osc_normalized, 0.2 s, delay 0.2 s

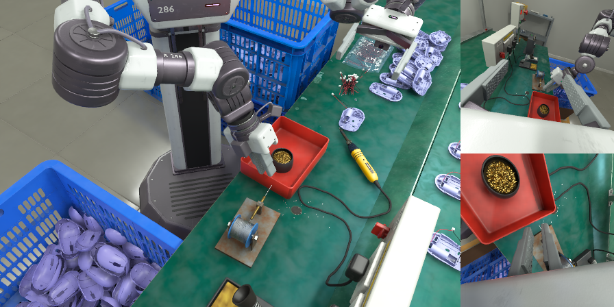R 423 124 71, 29 36 -89, 71 54 45, 16. L 366 323 314, 69 -70 -19, -71 -71 2, 104. Camera 897 -70 742, -63 14 -77, 20 98 1

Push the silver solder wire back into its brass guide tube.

[0.008, -0.006, -0.002, -0.021, -0.021, 0.036, 0.69, 0.000, 0.000, 0.000, 0.000, 0.000, 0.000, -1.00]
